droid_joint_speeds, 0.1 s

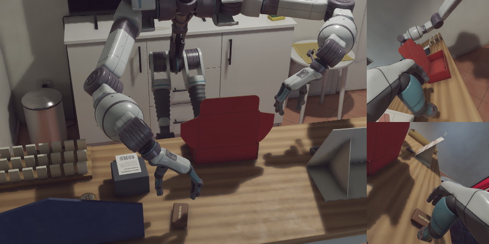R joints 96 24 -44 51 82 -80 -64, 952 -188 871, 6 0 -100, 23 97 1, 86, tips 21 5 153, 30 111 155, 6 111 154. L joints 100 77 -73 111 117 -56 -50, 629 308 938, 5 -13 -99, -29 95 -14, 74, tips 21 -11 153, 30 -105 155, 6 -105 155. Torso joints 391. Base. Camera 2135 -382 1902, -83 15 -54, 18 98 0

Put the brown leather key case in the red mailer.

[0.02, -0.05, 0.00, -0.11, -0.03, 0.04, -0.12, 0.28, 0.000, 0.000, 0.000, 0.000, 0.000, 0.000, 0.000, 0.000, 0.000, 0.00, 0.00, 0.00, 0.01, -0.01, 0.00, 0.01, 0.38, 0.000, 0.000, 0.000, 0.000, 0.000, 0.000, 0.000, 0.000, 0.000, 0.000, 0.000, 0.000, 0.00]
